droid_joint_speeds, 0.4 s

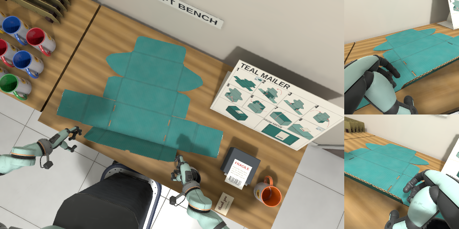R joints 31 87 -57 132 37 -24 97, 379 -208 99, -5 57 -82, 100 9 0, 26, tips 14 13 90, 13 66 91, 5 37 63. L joints 3 63 -21 137 56 -54 80, 362 183 101, -2 -57 -82, -100 3 0, 26, tips 13 -13 91, 13 -66 91, 5 -37 63. Torso joints 249. Base. Camera 478 -181 1090, 10 4 -99, 31 -95 -1

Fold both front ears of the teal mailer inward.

[0.22, -0.08, -0.22, -0.14, 0.18, 0.11, -0.27, 0.76, 0.000, 0.010, 0.000, 0.003, -0.013, -0.001, 0.000, 0.000, 0.000, 0.05, -0.13, -0.09, -0.07, -0.09, -0.06, 0.01, 0.77, 0.003, -0.014, 0.000, 0.002, 0.013, 0.000, 0.000, 0.000, 0.000, 0.000, 0.000, 0.000, 0.000]
